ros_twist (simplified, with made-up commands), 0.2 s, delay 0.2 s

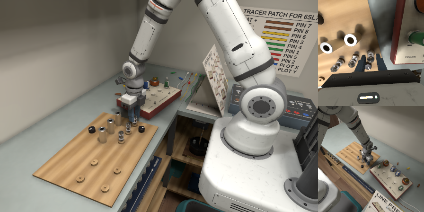R 502 -52 54, 0 0 -100, -16 -99 0, 31. Base. Camera 174 556 537, 29 -80 -52, -93 -37 6

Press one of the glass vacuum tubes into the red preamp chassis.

twist: {linear: {x: -0.002, y: 0.001, z: -0.002}, angular: {x: 0.00, y: 0.00, z: -0.02}}
gripper: {position: 0.031}
cmd_vel: {linear: {x: 0.000, y: 0.000}, angular: {z: 0.00}}
